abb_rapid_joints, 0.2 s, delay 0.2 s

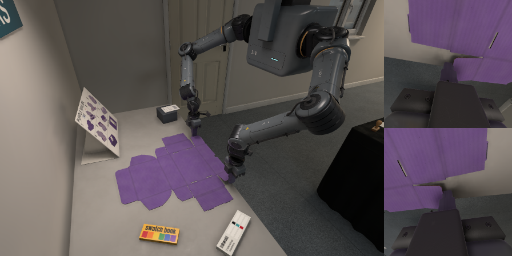R joints 58 42 -106 99 -52 -27 142, 341 -199 26, -1 6 -100, -3 -100 -6, 0. L joints 68 39 -120 99 -46 -21 144, 352 205 25, 0 -5 -100, -2 -100 5, 0. Torso joints 549. Base. Camera 833 718 760, -38 -74 -55, -89 45 2
T_ROB_R: MoveAbsJ [57.7,42.0,-105.7,99.3,-52.4,-26.6,141.9], vmax, fine, tool0;
T_ROB_R: g_MoveTo 0.0;
T_ROB_L: MoveAbsJ [67.7,38.7,-119.6,98.7,-45.8,-21.2,143.6], vmax, fine, tool0;
T_ROB_L: g_MoveTo 0.0;
Set_torso [549.1];
Set_base [0.0,0.0,0.0];

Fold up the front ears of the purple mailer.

T_ROB_R: MoveAbsJ [58.2,48.5,-103.9,105.5,-42.8,-18.3,136.4], vmax, fine, tool0;
T_ROB_R: g_MoveTo 0.4;
T_ROB_L: MoveAbsJ [67.5,46.1,-116.2,104.3,-37.3,-13.4,137.2], vmax, fine, tool0;
T_ROB_L: g_MoveTo 1.2;
Set_torso [547.4];
